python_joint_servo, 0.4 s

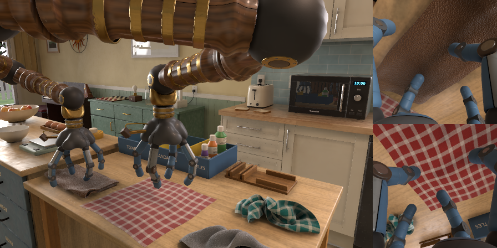R joints 64 86 -110 134 73 -79 56, 477 -252 108, 0 0 -100, 96 28 0, 44, tips 0 -47 179, 85 0 179, 0 17 179, -69 0 179. L joints 49 75 -118 134 60 -81 1, 424 136 32, 0 0 -100, -1 100 0, 70, tips 0 45 179, 95 0 179, 0 -45 179, -95 0 179. Torso joints 413. Base. Camera -69 -758 437, 77 60 -23, 62 -79 0
right.servo_j([1.112, 1.499, -1.915, 2.334, 1.270, -1.374, 0.985])
right.gripper.move(0.044)
right.move_thumb(0.000, -0.047, 0.179)
right.move_index(0.085, 0.000, 0.179)
right.move_middle(0.000, 0.017, 0.179)
right.move_ring(-0.069, 0.000, 0.179)
left.servo_j([0.860, 1.315, -2.055, 2.333, 1.045, -1.422, 0.021])
left.gripper.move(0.070)
left.move_thumb(0.000, 0.045, 0.179)
left.move_index(0.095, 0.000, 0.179)
left.move_middle(0.000, -0.045, 0.179)
left.move_ring(-0.095, 0.000, 0.179)
torso.move(0.413)
base.move(0.000, 0.000, 0.000)

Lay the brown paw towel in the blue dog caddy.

right.gripper.move(0.045)
right.move_ring(-0.070, 0.000, 0.179)
left.servo_j([0.862, 1.302, -2.076, 2.318, 1.023, -1.410, 0.015])
